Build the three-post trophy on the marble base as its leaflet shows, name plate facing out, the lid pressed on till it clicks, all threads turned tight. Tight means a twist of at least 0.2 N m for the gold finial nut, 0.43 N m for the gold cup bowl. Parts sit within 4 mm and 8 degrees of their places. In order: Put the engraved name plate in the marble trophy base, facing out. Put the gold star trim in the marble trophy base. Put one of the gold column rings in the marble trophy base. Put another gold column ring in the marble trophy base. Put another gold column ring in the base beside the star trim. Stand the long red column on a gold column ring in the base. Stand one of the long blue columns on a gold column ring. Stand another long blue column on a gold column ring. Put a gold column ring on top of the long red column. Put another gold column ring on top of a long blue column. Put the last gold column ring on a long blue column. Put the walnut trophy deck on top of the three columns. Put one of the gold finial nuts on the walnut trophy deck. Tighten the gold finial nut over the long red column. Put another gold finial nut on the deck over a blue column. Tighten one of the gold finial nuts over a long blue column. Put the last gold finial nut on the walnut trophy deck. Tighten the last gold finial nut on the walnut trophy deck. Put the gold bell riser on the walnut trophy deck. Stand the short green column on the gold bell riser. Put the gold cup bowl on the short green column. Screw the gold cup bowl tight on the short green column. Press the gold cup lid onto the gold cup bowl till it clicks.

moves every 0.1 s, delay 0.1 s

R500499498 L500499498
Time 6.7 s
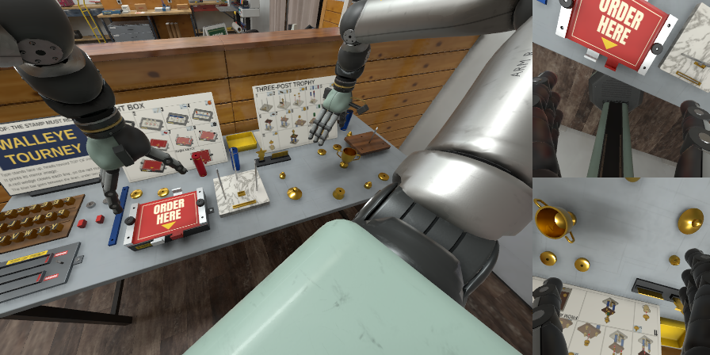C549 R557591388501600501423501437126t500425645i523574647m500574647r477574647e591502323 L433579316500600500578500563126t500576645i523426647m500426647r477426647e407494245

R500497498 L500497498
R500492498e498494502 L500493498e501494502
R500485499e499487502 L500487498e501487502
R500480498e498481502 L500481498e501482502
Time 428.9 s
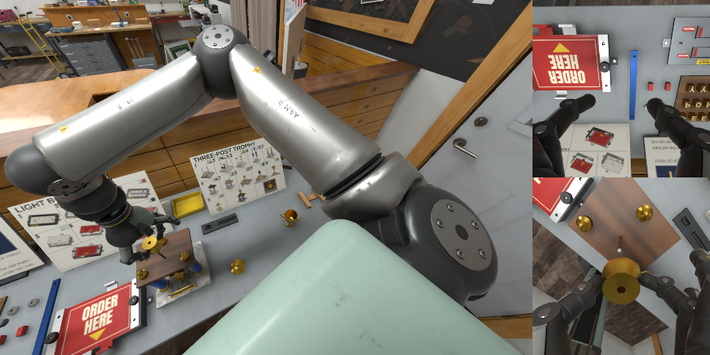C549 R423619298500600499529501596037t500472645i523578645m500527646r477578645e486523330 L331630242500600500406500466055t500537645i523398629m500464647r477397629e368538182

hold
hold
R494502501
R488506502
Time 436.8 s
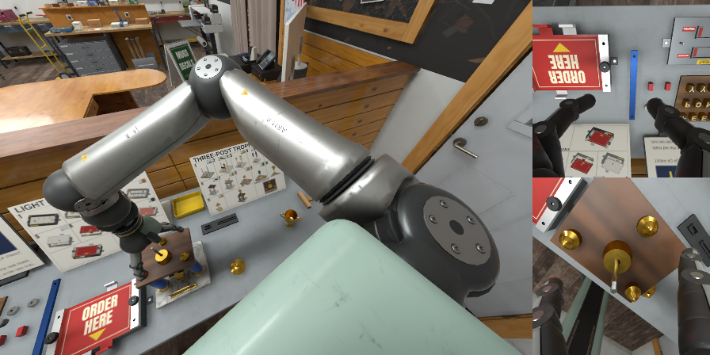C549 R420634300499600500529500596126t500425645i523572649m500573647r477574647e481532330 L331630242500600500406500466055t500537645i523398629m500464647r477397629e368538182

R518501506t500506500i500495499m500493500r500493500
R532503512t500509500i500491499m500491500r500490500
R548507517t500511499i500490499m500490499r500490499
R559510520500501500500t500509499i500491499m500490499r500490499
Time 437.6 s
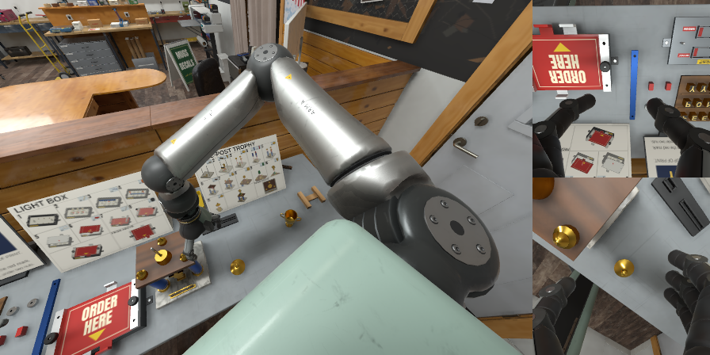C549 R457640312499600500535500594094t500441645i523554647m500553646r477553646e512533351 L331630242500600500406500466055t500537644i523398629m500464647r477397629e367538181

R564512520500514499500t500508500i500488500m500488500r500488500
R565512520500516499500t500509500i500489500m500495500r500495500
R565513519500517499500t500509500i500495500m500495500r500495500
R565513519500517500500t500510500i500496500m500496500r500496500e575522504
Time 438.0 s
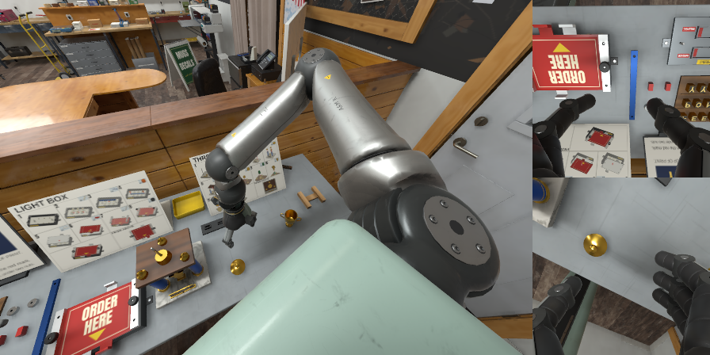C549 R481645320499600500552500585076t500448645i523542647m500542646r477542646e533537357 L331630242501600500406501466055t500537644i523398629m500464647r477397629e368538181

R564512518500518500500t500510500
R565512518500519499500t500501500i500497500r500498500
R565512519501519499500t500499500i500499500
R565512518501519499500t500501500
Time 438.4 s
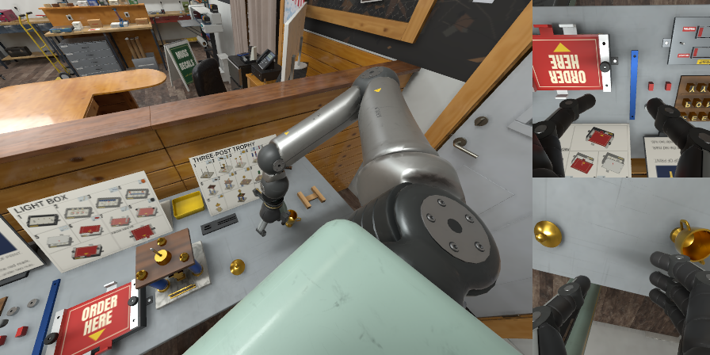C549 R509651327499600499573501568064t500457645i523538647m500538646r477539646e568545355 L331630242500600500406500466055t500537644i523398629m500464647r477397629e367538181

R563512516500519499500i500499500m500499500r500499500
R562512515500518500500t500501500i500501500m500500501
R563513514500517500500t500503500m500500501e561518442
R565513515501517499500t500504500i500499500m500498500r500498500e549508443
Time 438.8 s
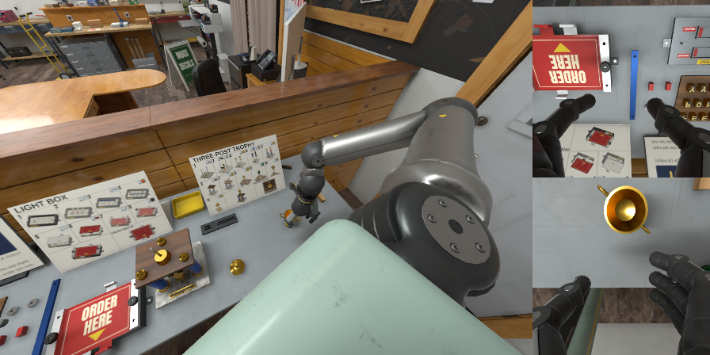C549 R536657335499600499589501545063t500457645i523538647m500538647r477538646e603555335 L330630242500600500406500466055t500537644i523398629m500464647r477397629e367538181

R565512515501516499500t500509499i500495500m500495499r500496500e537502446
R565511514500514499500t500502500i500499500m500500499r500501500e529501450
R563511514501512499500i500501500r500501500e521500457
R558511511501509499500t500498500m500503500r500502500e514500466
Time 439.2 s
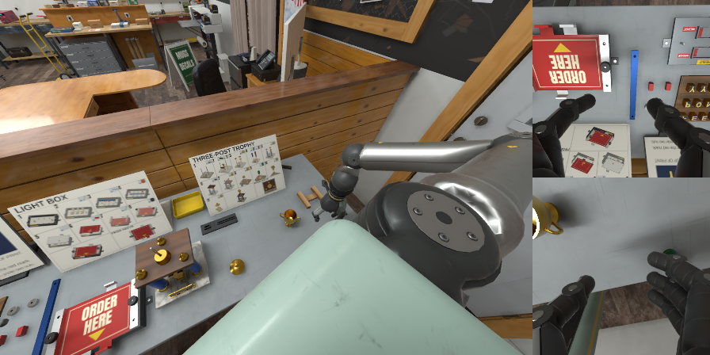C549 R564663341500600499597501522055t500462645i523535647m500535646r477536647e621557310 L330630242500600500406500466055t500537644i523398629m500464647r477397629e367538182

R543508507e508500478
R527504504500501500500e504500488
R512501501
R503500500
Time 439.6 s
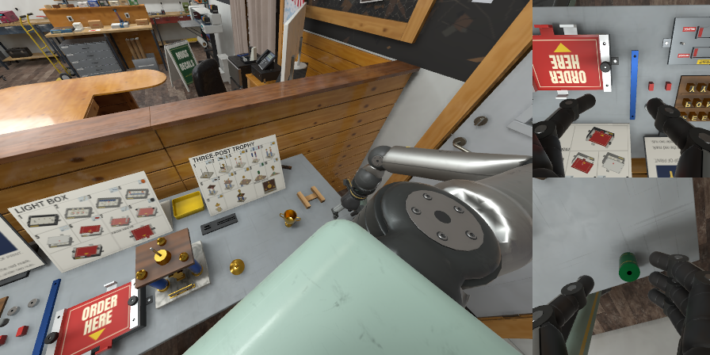C549 R583667345500600499599500514060t500461645i523538647m500538646r477538646e625557299 L330630242500600500406500466055t500537645i523398629m500464647r477397629e366538182

hold
hold
hold
hold
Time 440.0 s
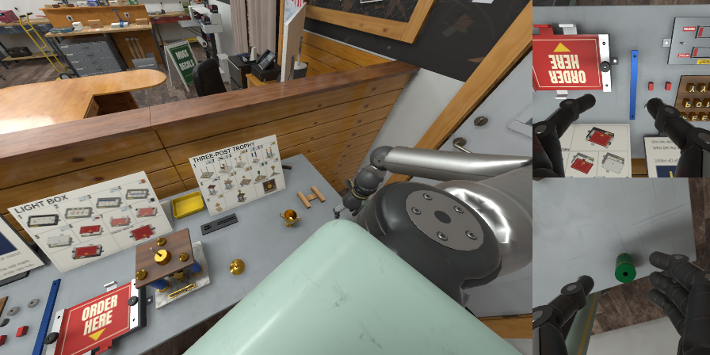C549 R584667345500600499599500514060t500461645i523538647m500538646r477538646e625557298 L330631242500600500406500466055t500537644i523398629m500464647r477397629e367538182

R499500498
hold
hold
hold
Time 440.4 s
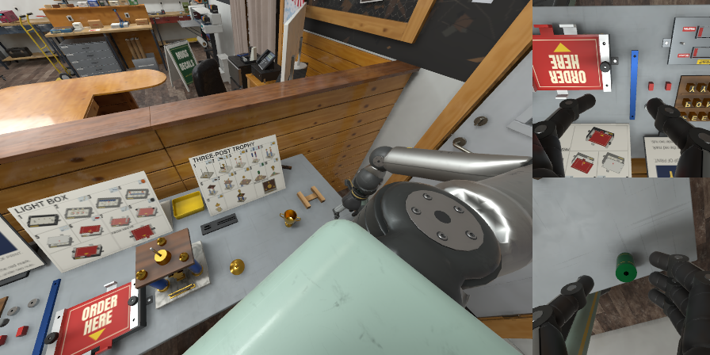C549 R584667345500600499599500514060t500461645i523538647m500538646r477538646e625557299 L330630242500600500406500466055t500537644i523398629m500464647r477397629e366538182

B499503500
B494514499
B489528498
B486535498
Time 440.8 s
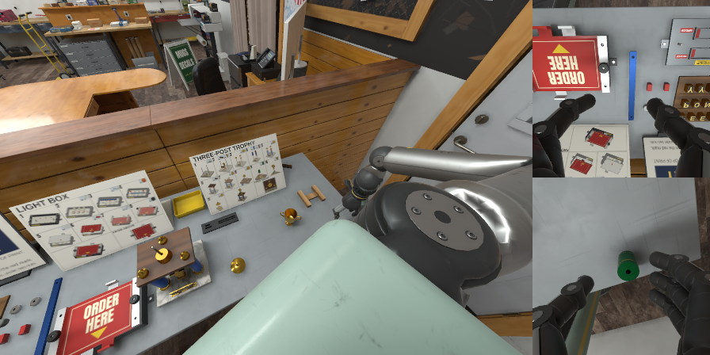C549 R583668344500600499599501514060t500461645i523538647m500538646r477538646e624557295 L330630241500600499406500466055t500537644i523398629m500464647r477397629e365538179

B486533499
B491520500
hold
hold
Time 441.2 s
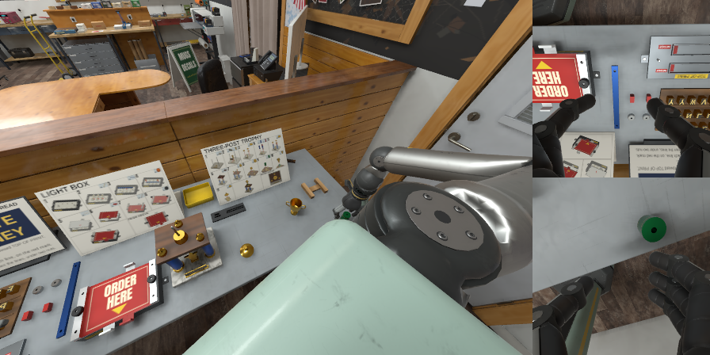C548 R585665347501600500599499514060t500460645i523538647m500538646r477538646e628557303 L331632244501600501406501466055t500537645i523398629m500464647r477397629e369538187

hold
hold
hold
hold
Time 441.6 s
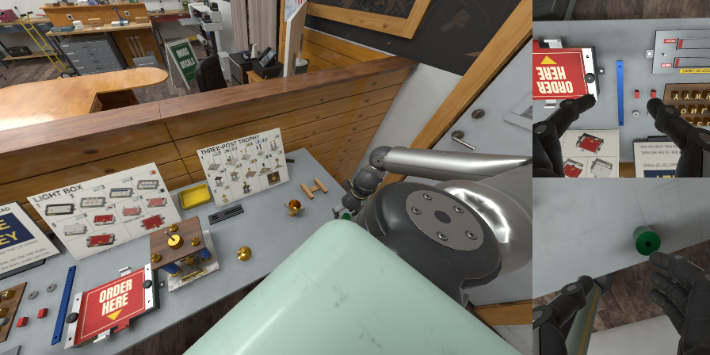C549 R583668344500600499599500514060t500460645i523538647m500538646r477538646e624557296 L330630242500600499406500466055t500537645i523398629m500464647r477397629e365538180

hold
hold
hold
R502501502
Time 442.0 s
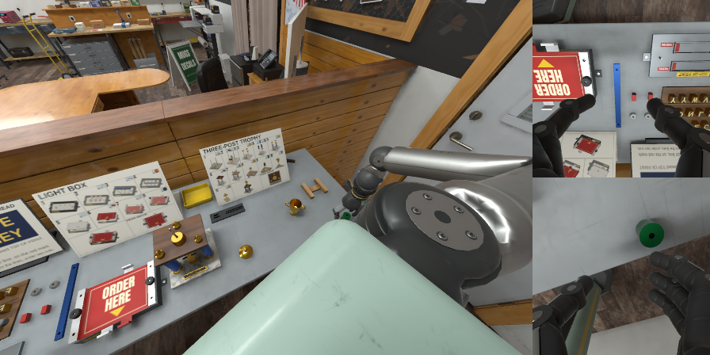C548 R584667345500600500599500514060t500460645i523538647m500538646r477538646e626557299 L330631243501600500406501466055t500537644i523398629m500464647r477397629e367538183

R505502502
R510505505
R515510510
R520514515
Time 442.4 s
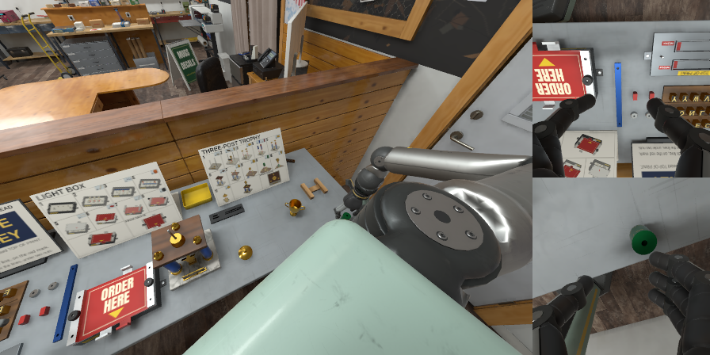C549 R588670348500600499599500514060t500460645i523538647m500538646r477538646e625557300 L330630242500600500406500466055t500537644i523398629m500464647r477397629e367538182

R520515517
R516512514e495492515
R510507508501500500500e495492513
hold
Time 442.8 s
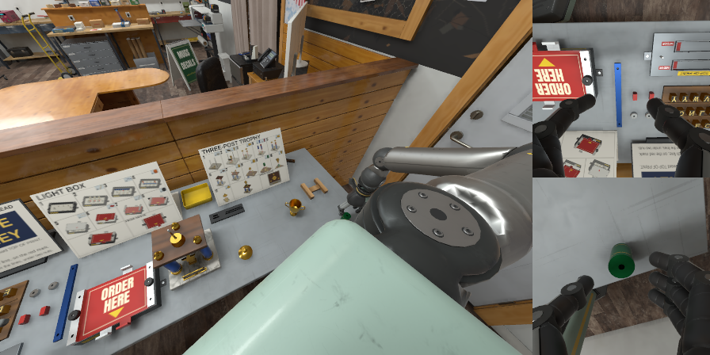C549 R594675354500600499599500514060t500460645i523538647m500538646r477538646e623555305 L330630242500600500406500466055t500537644i523398629m500464647r477397629e366538182

R500499499
hold
hold
hold
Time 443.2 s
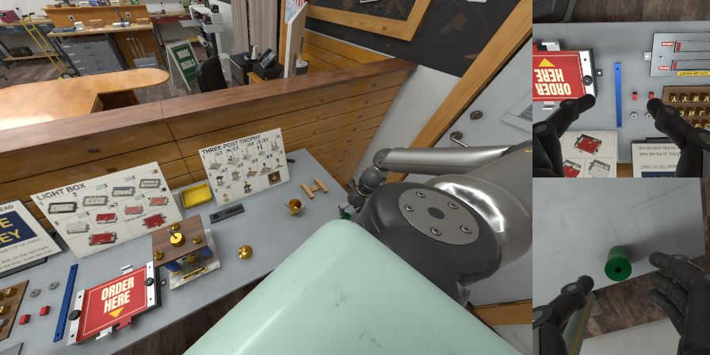C549 R594675354500600500599500514060t500460645i523538647m500538646r477538646e623555306 L330630242500600500406500466055t500537644i523398629m500464647r477397629e367538182

hold
hold
R499499499
hold
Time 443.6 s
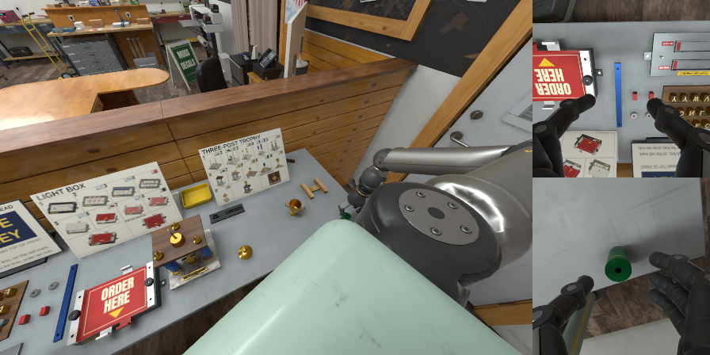C549 R594675354500600500599500514060t500460645i523538647m500538646r477538646e623555306 L330630242500600500406500466055t500537644i523398629m500464647r477397629e366538182

hold
hold
R500511499t500504500i500496500m500497500r500497500e495497512
R500521498t500505500i500495500m500495500r500495500e491496520
R500525498t500505500i500495500e489499522
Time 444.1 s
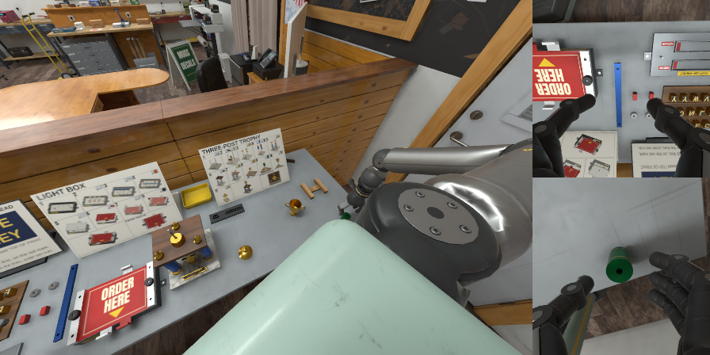C549 R594678354500600500599500514058t500462645i523536647m500537646r477537647e621554311 L330630242500600500406500466055t500537645i523398629m500464647r477397629e366538182

R500522499t500505500i500495500m500495500r500495500e489500521
R500512499t500505500i500495500m500495500r500495500
Rt500505500i500495500m500495500r500495500
R501499498t500505500i500495500m500495500r500495500
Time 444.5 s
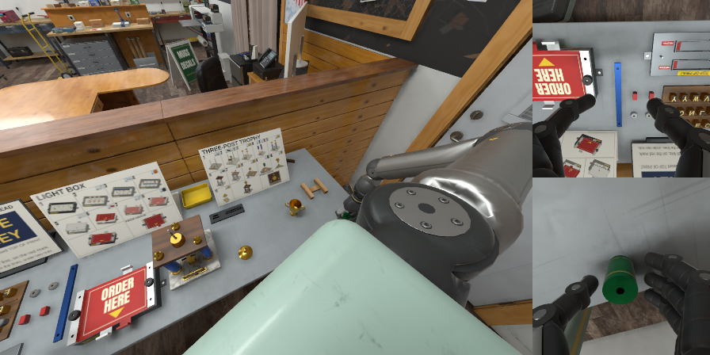C549 R594686354500600500599500514047t500467645i523530647m500531646r477531647e618554315 L330631242500600500406500466055t500537644i523398629m500464647r477397629e367538182

Rt500505500i500495500m500495500r500495500
Rt500505500i500495500m500495500r500495500
Rt500505500i500495500m500495500r500495500
Rt500505500i500495500m500495500r500495500
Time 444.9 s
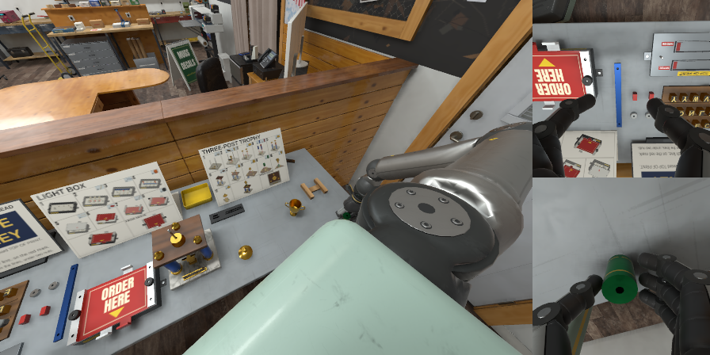C549 R594686354500600500599500514037t500472645i523525647m500526646r477526647e618554316 L330631242500600500406500466055t500537645i523398629m500464647r477397629e366538182

Rt500505500i500495500m500495500r500495500
Rt500501500i500495500m500501500r500495500
Ri500495500r500495500
Ri500495500r500495500
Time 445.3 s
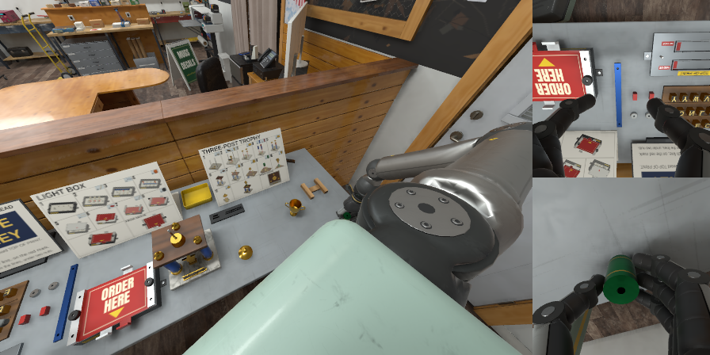C549 R594686354500600500599500514031t500475645i523520647m500524647r477520647e618554316 L330631242500600500406500466055t500537645i523398629m500464647r477397629e367538182

Ri500495500m500499500r500495500
Ri500495500m500499500r500495500
Ri500495500r500495500
Ri500495500r500495500
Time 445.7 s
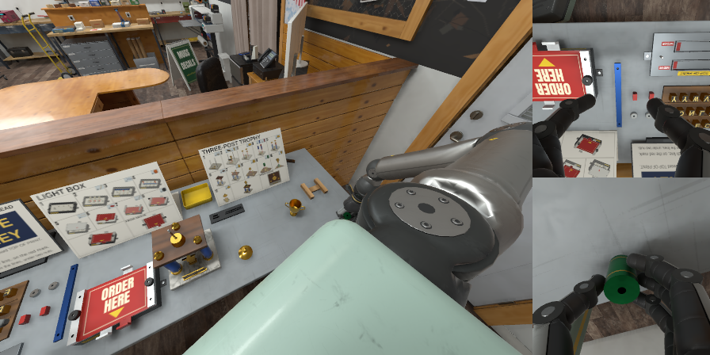C549 R594686354500600500599500514033t500475645i523514647m500525647r477514647e618554316 L330631242500600500406500466055t500537644i523398629m500464647r477397629e366538182

Ri500495500r500495500
Ri500494500r500495500
Ri500494500r500495500
Rt500502500i500499500r500499500
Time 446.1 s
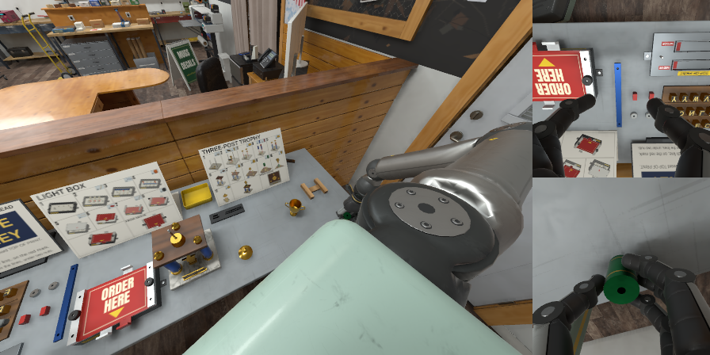C549 R594686354500600500599500514033t500474645i523509647m500525647r477509647e618554316 L330631242500600500406500466055t500537644i523398629m500464647r477397629e366538182

Rt500506498i500498498m500497499r500499499
Rt500510497i500496497m500495499r500497498
Rt500511497
Rt500509497m500495499
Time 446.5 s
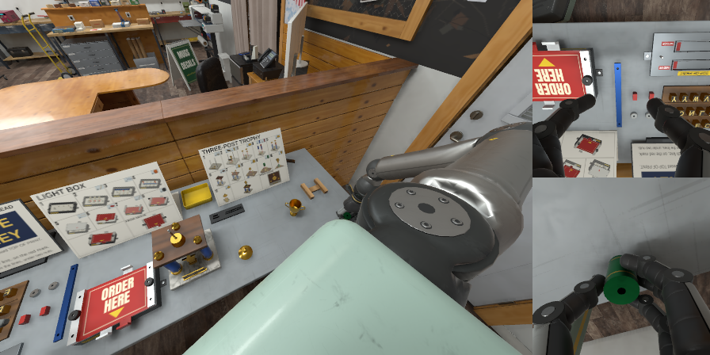C549 R594686354500600500599500514031t500476645i523508647m500524647r477507646e618554316 L330631242500600500406500466055t500537645i523398629m500464647r477397629e366538182

Ri500495498m500494499r500497499
R500498499
R500492499m500493498
R498486498e503492496 Le500500501
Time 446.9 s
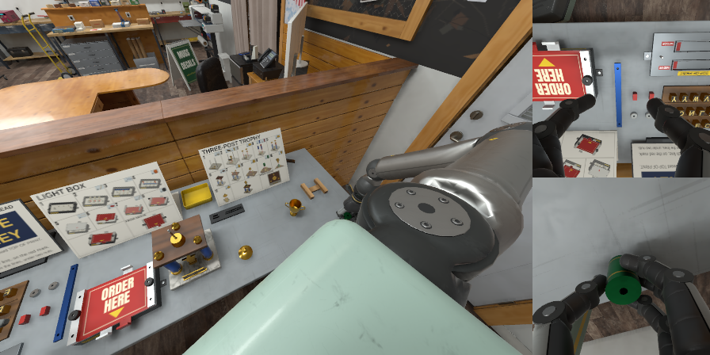C549 R594686354500600500599500514030t500477644i523508646m500524647r477506646e618554315 L330631242500600500406500466055t500537645i523398629m500464647r477397629e366538182

R487485496
R472485494
R455482492
R444478488r500499500
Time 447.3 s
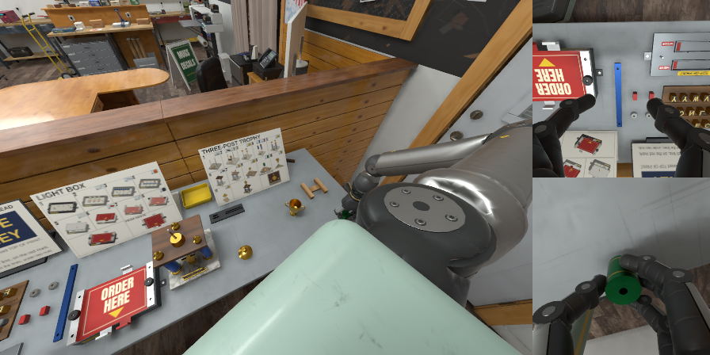C549 R588679353500600500599500514029t500477644i523508646m500524647r477505645e618551314 L330630242500600500406500466055t500537644i523398629m500464647r477397629e366538182

R439476486
R439475485
R438474484
R441475484t500509498i500494498m500492498
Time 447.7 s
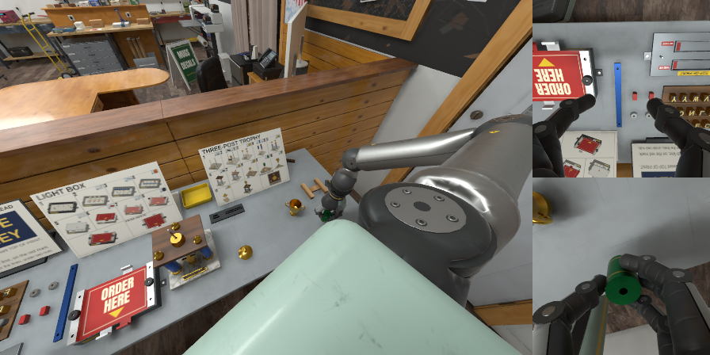C549 R559668347500600501599500514029t500477644i523508646m500524647r477505646e613553324 L330630242500600500406500466055t500537644i523398629m500464647r477397629e367538182

R439475483499500501500t500510497r500498499
R440475483t500512496i500493497m500491497
R440474483t500510497i500494497r500499499e451504543
R440474483r500498499e441496544
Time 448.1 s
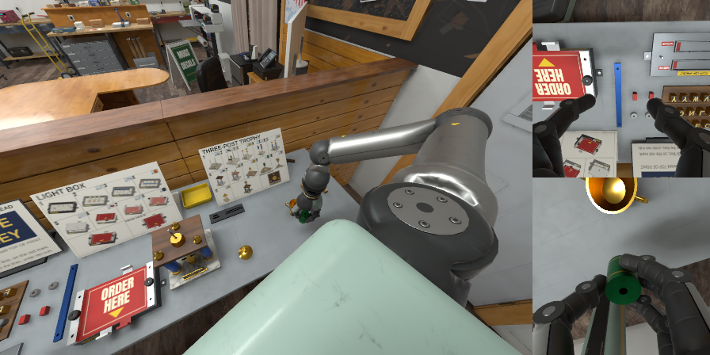C549 R532657340499600500599501514029t500477644i523507646m500524647r477505646e597557340 L330630242500600500406500466055t500537645i523398629m500464647r477397629e367538182

R439472483i500495498m500492498r500499500e434492541
R441474481t500511497i500494498m500491498e429482535 Le500500501
R441474480r500498499e422465528
R442473482t500509497i500495498r500499499e424461518
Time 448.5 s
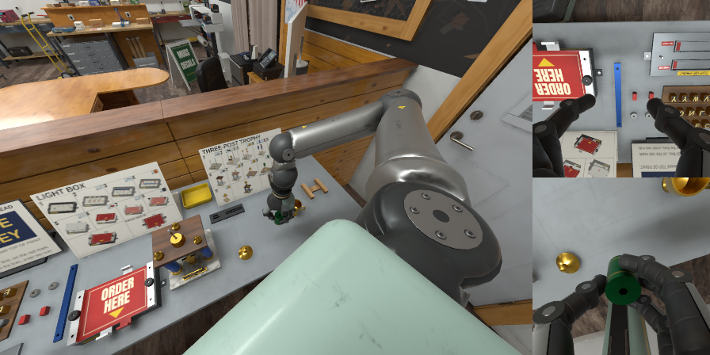C549 R506645332500600500599500515029t500478644i523507646m500524647r477505646e565547356 L330630242500600500406500466055t500537644i523398629m500464647r477397629e367538181

R442473482t500508498m500492498e428465508
R441473481t500507498i500496498r500501500e428466499
R443474482e436471493
R442474481e440472487
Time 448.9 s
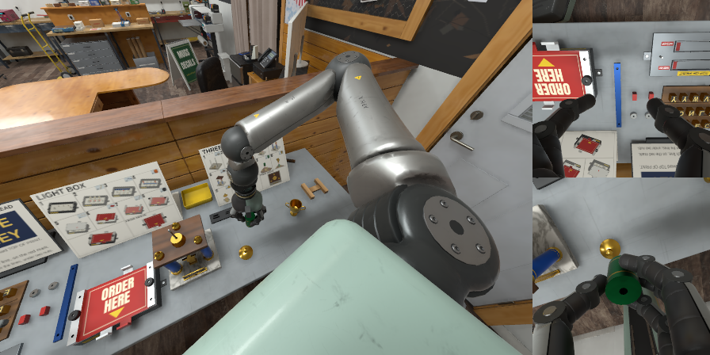C549 R480634325500600500599500514029t500477645i523507646m500524647r477506645e535533356 L331631242500600500406500466055t500537644i523398629m500464647r477397629e367538181

R442474481e442471481
R442474481
R442474481 L502499499
R443475481
